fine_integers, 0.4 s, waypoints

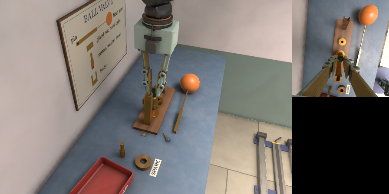R 781 -486 134, 0 0 -100, -100 0 0, 24. Camera 596 175 645, 24 -74 -63, -95 -32 2
78136,-48645,13447,22229,-22159,25,2357

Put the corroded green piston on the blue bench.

78148,-48646,13444,22231,-22158,34,48
